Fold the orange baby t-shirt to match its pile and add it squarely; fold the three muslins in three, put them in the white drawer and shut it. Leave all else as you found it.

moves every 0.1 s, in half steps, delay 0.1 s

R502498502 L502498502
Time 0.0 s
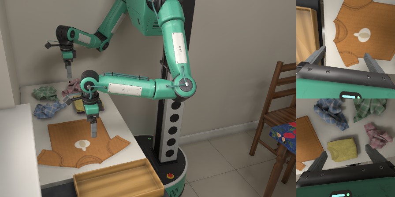C529 R403663601500600500467500594110e433643681 L453676496500600500466500594110e544630514

R502498504 L502498504
L499498506 B500501500
R499498508 B500502500
R499498508 L497496508 B500503500
R497498510 L497498510 B500504501
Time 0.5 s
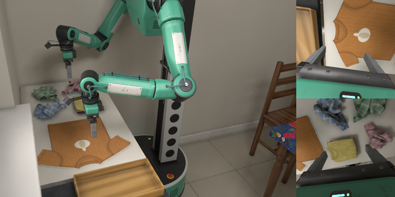C529 R403663601500600501467500594110e433643681 L452676496500600500466500594110e544631514

R497500512 L496498514 B500505501
R496500516 L496498514 B500506501
R496498518 L494496515 B500507501
R496498520 L494498517 B499508501
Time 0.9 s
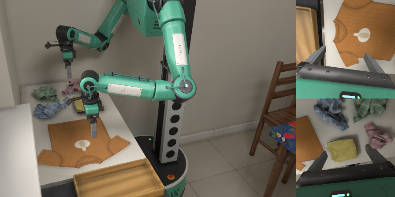C529 R403663601500600500467500594110e434643681 L452676496500600500466500594110e544631512

R493498521 L494498519 B499509501
R493498523 L491498523 B500510501
R493498523500502500500 L491496523500502500500 B500510501
R491500525 L489498525 B500511501
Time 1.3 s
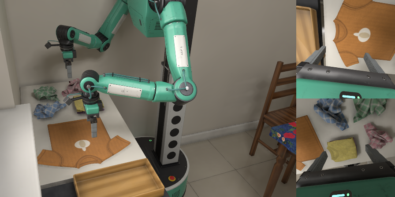C529 R403663601500600500466500594110e435643681 L453676496500600500466500594110e545632510

R491500527e491498523 L489498527 B499512502
R491498529 L489498529 B500513502
R491498529 L489498527 B500513502
R490498533 L487498529 B500514501
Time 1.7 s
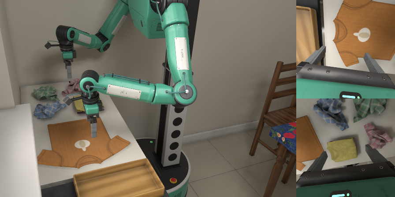C529 R403663601500600501467500594110e436643680 L453676496500600500466500594110e545634507

R488500533 L486498533 B499515502
R488498535500502500500 L486496533500502500500 B499515502
R490498533 L486498533 B499515502
R488500537 L486498537 B499516502
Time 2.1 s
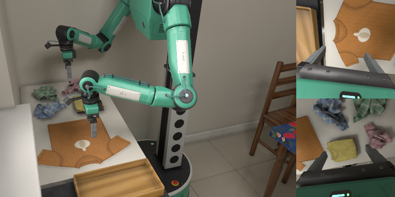C529 R403663601500600501467500594110e437643680 L452676496500600500466500594110e545636503

R488500537 L484498536 B500517502
R488498537 L484498534 B500517502
R486498537500502500500 L484498534 B500517502
R485500539 L484498536500502500500 B499517502
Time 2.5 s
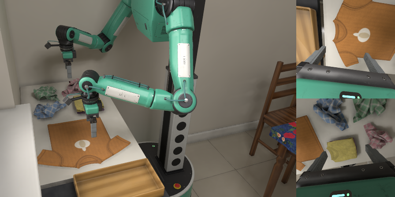C529 R403663601500600501467500594110e440643679 L452676496500600500466500594110e544639499

R487500541 L485498539 B499518502
R487498539 L483498538 B499518502
R487498539 L483498538 B500518503
R488500537500502500500 L484498536 B500518503
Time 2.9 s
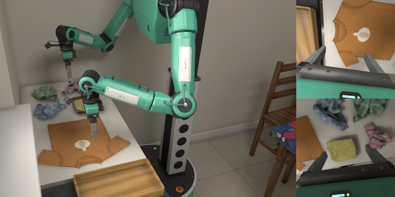C529 R403663602500600500467500594110e442643678 L452676496500600500466500594110e544641496

R485500539 L483498538500502500500 B499518502
R485498539 L484498536 B499518502
R487498541 L484496536 B499518502
R489498539 L486498537 B500517502
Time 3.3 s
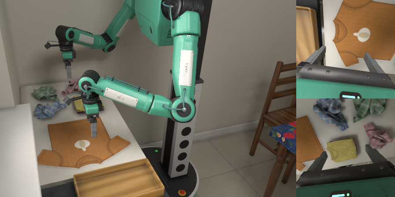C529 R403663602500600500467500594110e445642677 L452676496500600500466500594110e543643492

R488500537 L484498534 B500517502
R486500535500502500500 L484498534500502500500 B500517502
R486498535 L484498532 B499516502
R490498535 L486500533 B499516502
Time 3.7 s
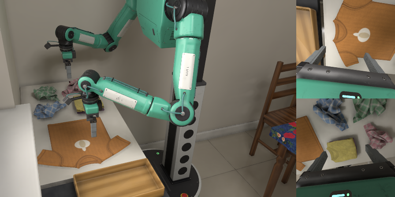C529 R402663602500600500467500594110e448641676 L452676496500600500466500594110e542645488

R490498535 L488498533 B499516502
R490498533 L488498531 B500515502
R491498529 L486498531 B500514502
R489500529500502500500 L487498529500502502500 B500514502
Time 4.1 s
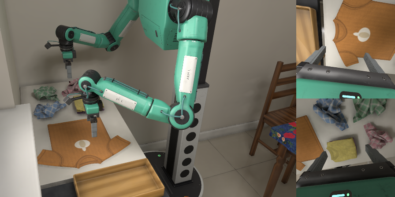C529 R403663602500600500466500594110e451639675 L453676496500600500466500594110e542646486

R491500527 L489498527 B499513501
R493498525 L491500525 B499512501
R493498525 L491498523 B499512502
R493498525 L491498523 B500511502
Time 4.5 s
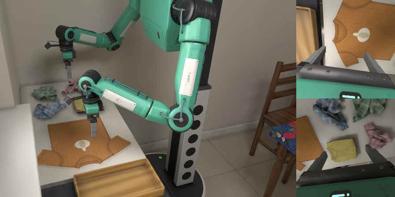C529 R403663602500600500467500594110e453638674 L452676497499600500466500594110e542647483

R493500521 L492498519 B500510501
R494498519 L492498517 B500509501
R494498517 L492498517 B500509501
R496498516 L494498515 B500507501
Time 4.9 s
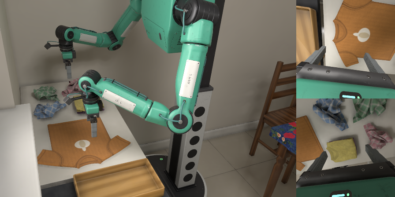C529 R403663602501600500466500594110e455637673 L452676496499600500466500594110e541648482

R496498514 L496498514 B500506501
R497498512 L497498512 B500505501
R499498510500502500500 L497500510500502500500 B500505500
R499500508 L499500506 B500504500
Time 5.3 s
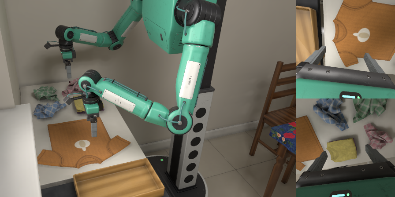C529 R403663602500600500466500594110e456636672 L452676496499600500466500594110e541649481

L499498506
R502498504 B500501501
hold
hold
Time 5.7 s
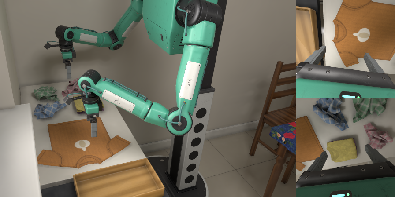C529 R403663602501600500467500594110e457636672 L452676496499600500466500594110e540649480

hold
R504498498500500500496 L500498502500500500496
R519498496e497492512 L486498513
R539500494500498500493e495484526 L471498525500498500489
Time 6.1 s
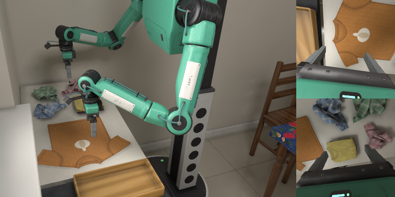C529 R403663602501600500467500594106e457636672 L452676497499600500466500594106e540649480

R559502493500496500500e496478538 L451498541
R576504491500496500492e495474542 L437498553500496500492
R584502488500496500500e493472539 L431496558500496500500
R586502488500496500493e492472533 L429496558500496500493
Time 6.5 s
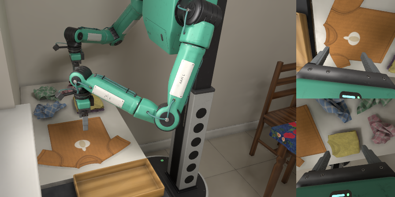C529 R416664600500600501465500594091e456632679 L441676506500600500464500593091e530649486

R586502486498496500500e502488520 L429498558500496500500
R582502485498496500496 L431498556500496502496
R570502488500496500500 L444496546
R552500490 L460496532502498502500
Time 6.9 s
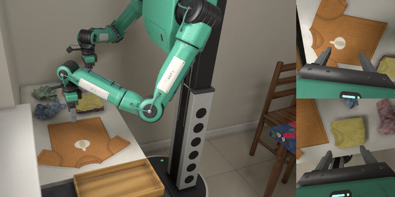C529 R433665597500600500462500592080e457629684 L425675518500600500462500592080e515646496

R529500495 L482498516
hold
L502498500500500500500
R502498498
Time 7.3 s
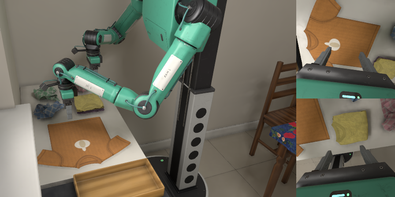C529 R437665596500600500461500592080e459631684 L422675521500600500461500592080e510645499

hold
hold
hold
R504496498 L504498496
L506498497
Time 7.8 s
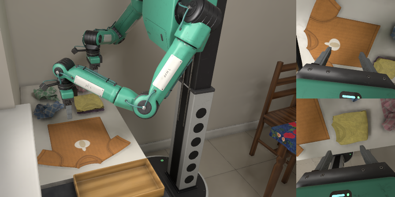C529 R437665596500600500461500592080e459631684 L422675521500600500461500592080e509644499

hold
R504498498
hold
R502498498
R503504492500500500496 L496502504500500500496
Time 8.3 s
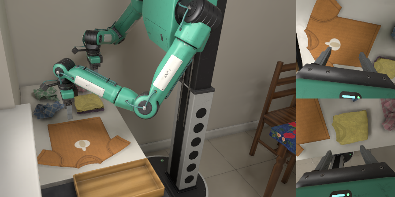C529 R438665596500600500461500592080e459631683 L422675521500600500461500592080e510645499

R506514481 L487508511
R510526465500498500489 L473514521500500500493
R514538451 L462522530
R517546442500500500492 L455528537500500502492
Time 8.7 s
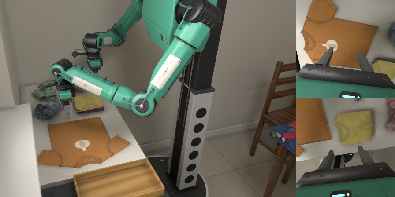C529 R439669591500600500461500592069e459633680 L418678524501600500461500592069e507644501

R517548440 L453530539
R517546440500500502492 L453528539500500502492
R517546442 L453526539
R517546442498500500493 L453528537500500500493
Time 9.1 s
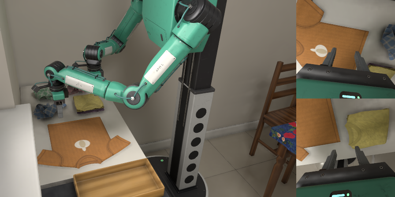C529 R442680578500600501461499592053e461640669 L407684533500600500461500592053e499640508

R517548442 L453528537
R516542448500500500496 L458524533500500502496
R513532457 L469518527
R507518473 L482510516
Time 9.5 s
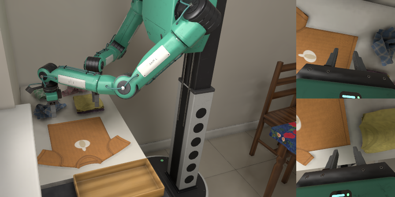C529 R444690567501600500461500592042e463645658 L398690541500600499461501592042e489633516

R505506489 L493502507
hold
hold
hold
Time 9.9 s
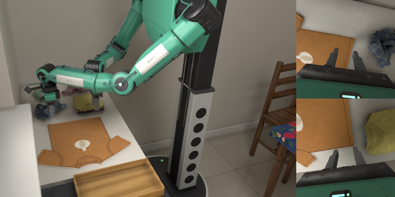C529 R445691565500600500461500592042e464646655 L396691542500600500461500592042e487630519

R502502498 L504502498
R502516498e496514500 L504516498e496512498
R502534500e496532500 L502532498e494528497
R502546500e498544500 L502546498e494540499
R502552498e502546500 L502552498e496540504
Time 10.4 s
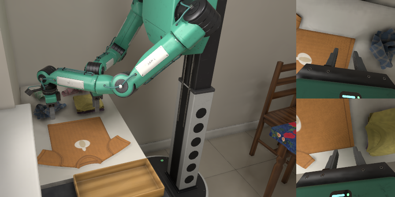C529 R445695565500600500461500592042e463649655 L396695542500600500461500592042e487634518

R502546498e500542500 L502546500e496538504
R502538500e498540500 L502538500e496536502
R502534500e498540500 L502532500e496538500
R502526498e496540500 L504524498e496538498
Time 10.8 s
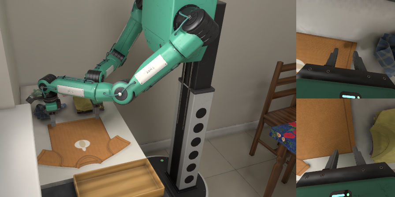C529 R445706565500600500461500592042e464658655 L396706542500600500461500592042e486642519

R502510498 L502510498e496522498
L502500498
hold
hold
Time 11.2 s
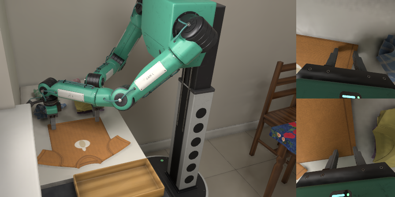C529 R445709565500600500461500592042e463663655 L396709542500600500461500592042e486648518

hold
L502500498
R504504498 L502504498
R504510498 L502508496
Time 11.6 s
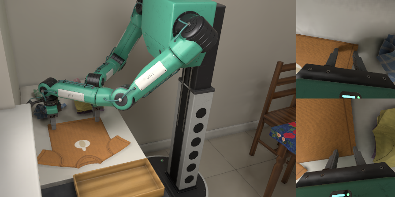C529 R445709565500600500461500592042e463663655 L396709542500600500461500592042e487648518

R506512499 L502510496
R504508498 L502508496
hold
hold
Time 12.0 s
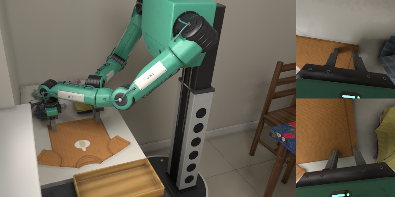C529 R446711565500600500461500592042e464664655 L396711541500600500461500592042e486648518

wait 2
R502502500 L502502500
R502504500 L502504500
R502504500 L502504498
R502504498 L504506498
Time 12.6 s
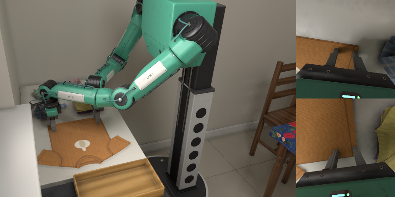C529 R446712565500600500461500592042e464664655 L396712542500600500461500592042e486648518

R502506498
R502506498
hold
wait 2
R502504500498500500492 L504504498500500498492
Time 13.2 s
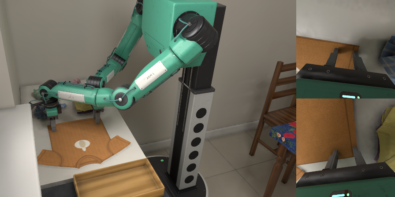C529 R446712565500600500461500592042e464664654 L396712542499600500461500592042e486648518

hold
hold
hold
R502502498500500500494 L502504498500498500494
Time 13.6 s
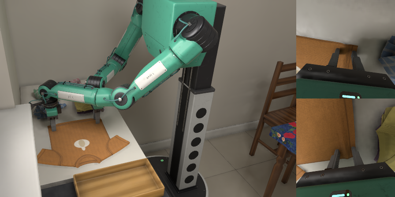C529 R446712565500600500461500592034e464664655 L396712542500600500461500592034e486647519

hold
R502504498 L504506498500500500500
hold
R502504500500500500494 L504504498500500500494
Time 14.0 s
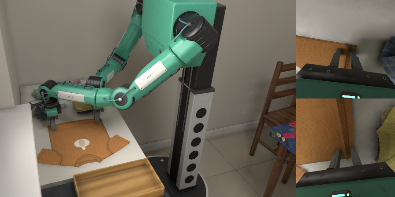C529 R446712565500600500461500592028e464664655 L396712542500600500461500592028e486648519

hold
hold
R502502500
R502502500500500500494 L504506498500500500494
R502504500
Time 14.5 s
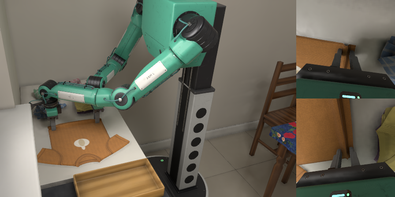C529 R445712565500600500461500592017e464664655 L396712542500600500461500592017e486648518

hold
L504504498
R502504498500500500493 L504504498500500498493
hold
L502506498
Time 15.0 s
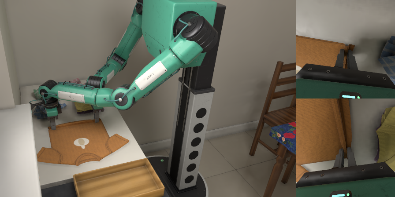C529 R445712565499600500461500592010e464664655 L396712542500600500461500592010e486648519

hold
R502504500500500498497 L504504498498500500497
hold
L504506498500500500500
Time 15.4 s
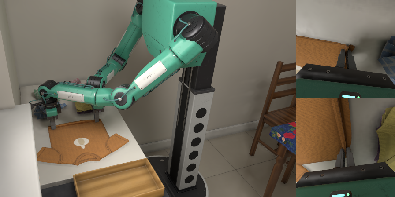C529 R445712564500600500461500592006e464664655 L396712542500600500461500592006e486647519

hold
hold
hold
L504504498
hold
hold
L504506498
hold
hold
hold
L504504498
hold
hold
L504506498
hold
hold
hold
L504504498
hold
hold
L504506498
hold
hold
hold
L504504498
hold
hold
L504506498
hold
hold
hold
L504504498
hold
hold
L504506498
hold
hold
hold
L504504498
hold
hold
L504506498
hold
hold
hold
L504504498
hold
hold
L504506498
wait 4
R504488498 L504492496
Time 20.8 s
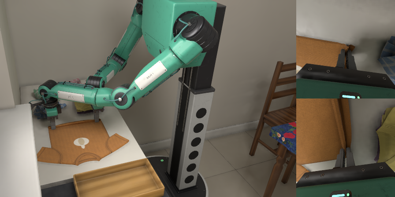C529 R445712565500600500461500592006e464664655 L396712542500600500461500592006e486647519

R507472495 L506476497
R507452491500500502495 L506456497500500500495
R509436491 L506440497
R509430495 L506432499
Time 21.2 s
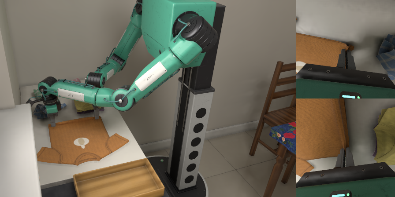C529 R446705563500600500461500592003e463664654 L396706541500600500461500592003e487648518

R508430499 L506430501
R506430503e473486491 L506430503
R506428503e450472496 L506430503
R505430505e434460500 L505430505
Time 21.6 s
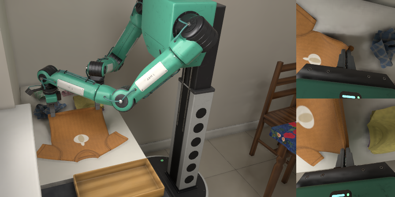C529 R447691563499600500461500592003e460662651 L397691541500600500461500592003e487648516

R507430507e428454500 L505430505e482482484
R507430507e430450500 L507428507e477474469
R507430507e432446498 L507428505e473468459
R507430507e432442496 L507428507e471464458
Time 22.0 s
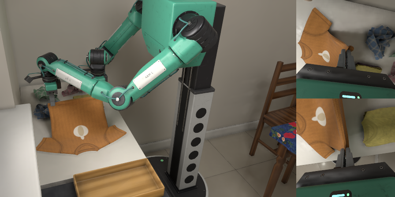C529 R448676564499600500461500592003e446653651 L398676543500600500461500592003e484645513

R509430507e434438496 L507428507e471460458
R509430509e436434495 L507430507e470456460
R507430509e438430495 L509430507e468452462
R507432509e442426495 L509430509e468448464
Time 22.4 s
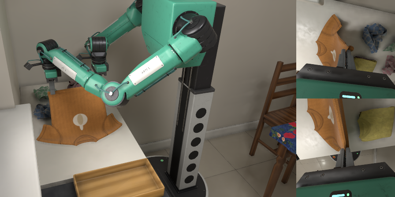C529 R449661566499600500461500592003e432640650 L399662544500600500461500592003e479637504

R507432511e444420497 L507430511e468442466
R509430513e448416500 L507430511e469440470
R508432515e451412502 L509430513e469438474
R506432515e457406505 L508430515e469434476
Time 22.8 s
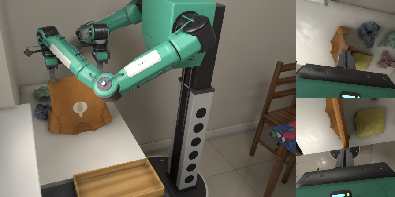C529 R450647569499600500461500592003e420624650 L400647547500600500461500592003e472626496

R506432517e461404508 L506432515e470428478
R508430517e467400510 L506430517500502500500e472426483
R508434517e474402513 L508434517e476426485
R506446515e482414514 L506444515e481434488
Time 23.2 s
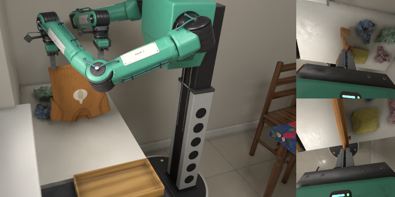C529 R451633572499600499461500592003e412603651 L401633551500600500461500592003e466612491

R505460511e490432513 L505460509e487448490
R505478505e495462507 L504478502e493470495
L504492500
hold
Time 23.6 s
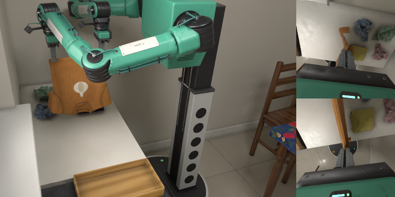C529 R452626574500600499461500592003e409588654 L401626553500600500461500592003e463601489

hold
hold
hold
hold
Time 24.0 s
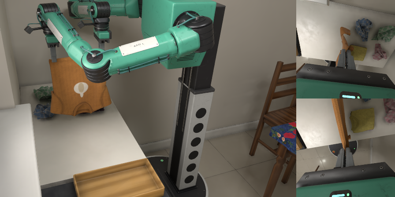C529 R452626574500600499461501592003e409588654 L401626553500600500461500592003e463601489

hold
hold
hold
hold
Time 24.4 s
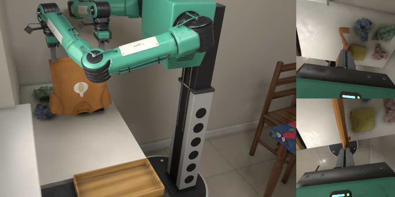C529 R452626574500600499461500592003e409589654 L401626553500600500461500592003e463601489

hold
hold
hold
hold
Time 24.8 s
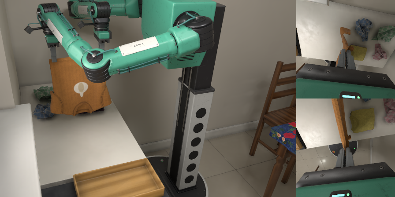C529 R452626574500600499461501592003e409589654 L401626553500600500461500592003e463601489

hold
hold
hold
hold
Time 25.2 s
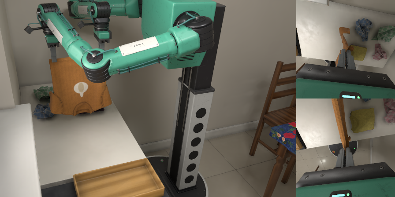C529 R452626574500600499461501592003e409589654 L401626553500600500461500592003e463601489

hold
hold
hold
hold
hold
